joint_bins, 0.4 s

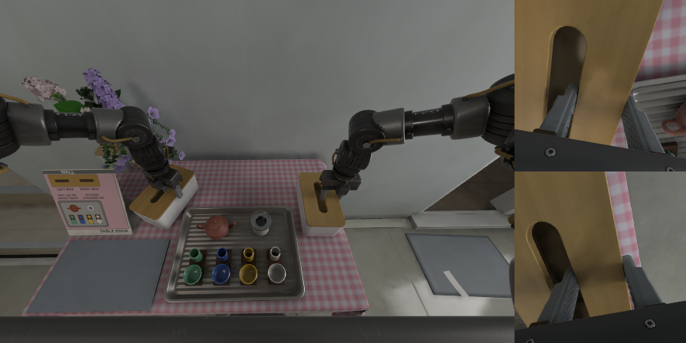R joints 100 33 -124 107 -60 0 -17, 490 -262 101, -1 0 -100, -2 -100 0, 48. L joints 97 38 -120 101 -64 1 -50, 510 305 101, -1 0 -100, -37 -93 0, 48. Torso joints 730. Base. Head 0 50. Camera 127 0 672, 64 0 -77, 0 -100 0

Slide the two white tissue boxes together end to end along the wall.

122 114 133 75 124 150 128 88 129 115 126 111 131 136 89 88 128 128 128 128 128 128
